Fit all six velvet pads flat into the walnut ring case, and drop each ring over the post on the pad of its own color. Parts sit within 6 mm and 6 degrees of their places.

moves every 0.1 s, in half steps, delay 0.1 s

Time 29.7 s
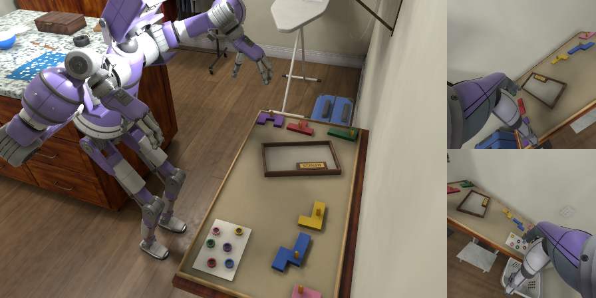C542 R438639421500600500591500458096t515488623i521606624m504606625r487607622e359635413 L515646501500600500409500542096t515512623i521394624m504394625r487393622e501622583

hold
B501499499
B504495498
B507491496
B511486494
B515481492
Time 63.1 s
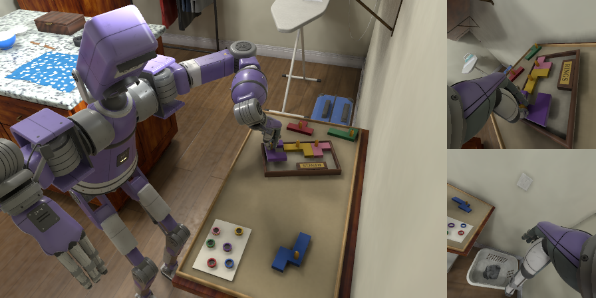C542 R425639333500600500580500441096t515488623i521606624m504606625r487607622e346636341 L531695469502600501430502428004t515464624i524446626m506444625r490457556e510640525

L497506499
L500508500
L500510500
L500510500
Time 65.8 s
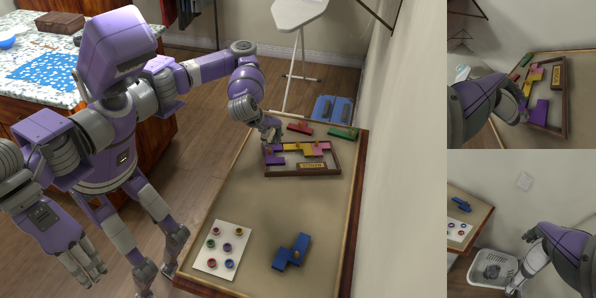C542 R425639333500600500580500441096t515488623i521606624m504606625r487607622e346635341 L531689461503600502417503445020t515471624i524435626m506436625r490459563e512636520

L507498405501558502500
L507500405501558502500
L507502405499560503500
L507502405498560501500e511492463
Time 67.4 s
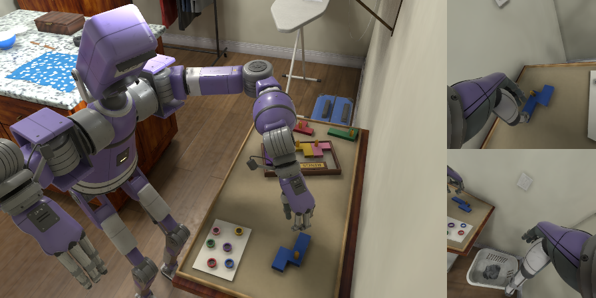C542 R425639333500600500580500441096t515488623i521606624m504606625r487607622e346635341 L537688380500600501464499593020t515471624i524435626m507436625r490459566e519638474

L505526442497536499500
L504530467497522499500
L503526488
L502516499500502500500
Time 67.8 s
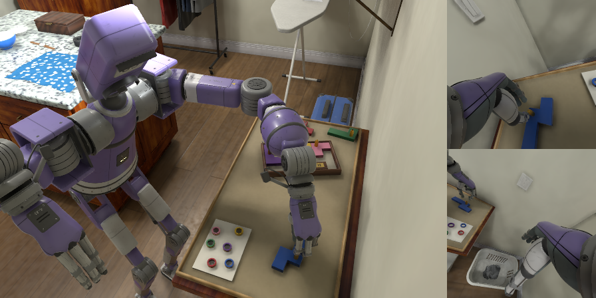C542 R425639333500600500580500441096t515488623i521606624m504606625r487607622e346635341 L538694369500600500486500599020t515471624i524435626m507436625r490459566e517643465

hold
hold
hold
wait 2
L500512500
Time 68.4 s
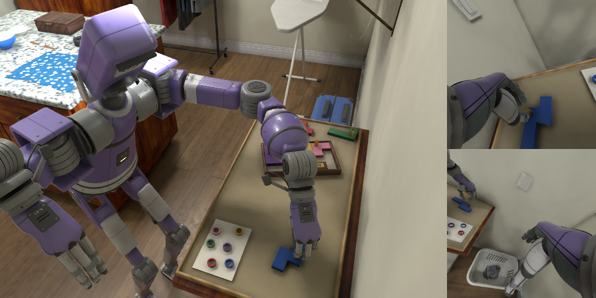C542 R425639333500600500580500441096t515488623i521606624m504606625r487607622e346635341 L538695369500600500487500599020t515471624i524435626m507436625r490459566e517644465

L500524500
L499532498
L499530498e499506498
L500524500e499504498
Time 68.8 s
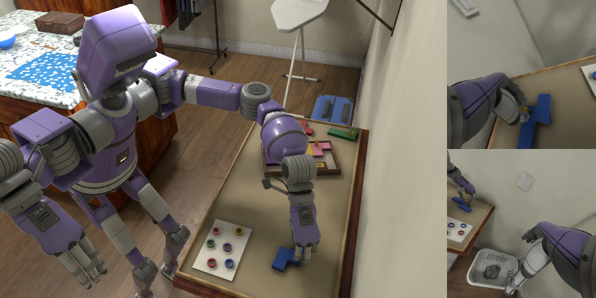C542 R425639333500600500580500441096t515488623i521606624m504606625r487607622e346635341 L538700369500600500487500599020t515471624i524435626m507436625r490459566e517646464

L500514500
hold
L500504500
hold
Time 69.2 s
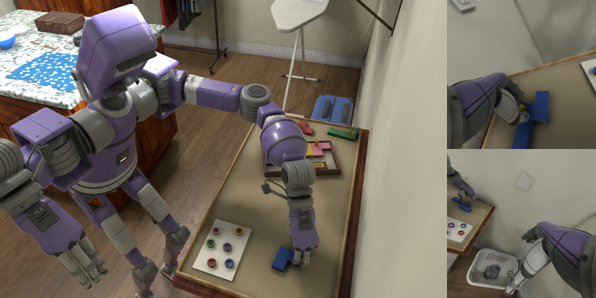C542 R425639333500600500580500441096t515488623i521606624m504606625r487607622e346635341 L538703369500600500487500599020t515471624i524435626m507436625r490459566e517647464

L500500500
Lt500497500i500504500m500503500
Lt500495500i500506500m500505500
Li500506500
Lt500496500i500506500m500505500
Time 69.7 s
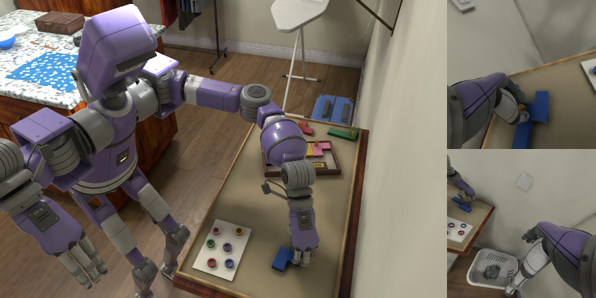C542 R425639333500600500580500441096t515488623i521606624m504606625r487607622e346635341 L538703369500600500487500599013t515468624i524440626m507439625r490459566e517647464

Lt500496500i500506500m500505500
Lt500496500i500506500m500505500
Lt500499500m500501500
Lt501494498i499503498m499502498r500500499
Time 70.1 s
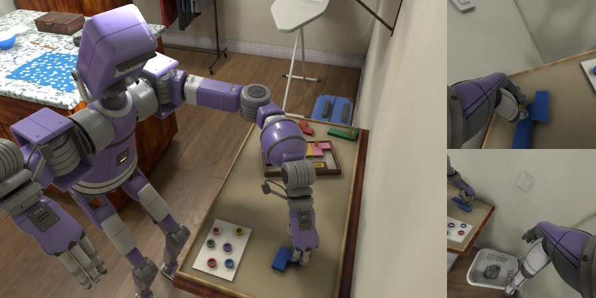C542 R425639333500600500580500441096t515488623i521606624m504606625r487607622e346635341 L538703369500600500487500599006t515466625i525446626m507443626r490459566e517647464

Lt501489496i498504497m499503497r500500497
Lt501490497i499503498m499503498
Lt501494498i499503499r500500497
Lm500503499r500500497
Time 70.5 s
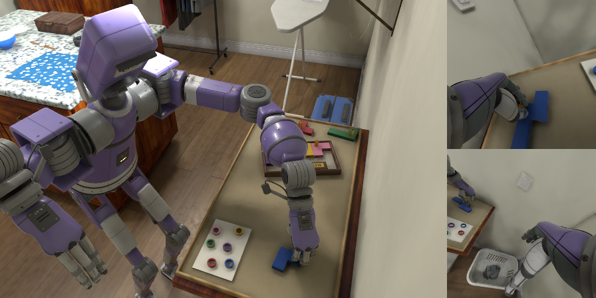C542 R425639333500600500580500441096t515488623i521606624m504606625r487607622e346635341 L538703369500600500487500599005t515464624i524445625m506443625r490459563e517647464

hold
Lr500500497
hold
L500496500
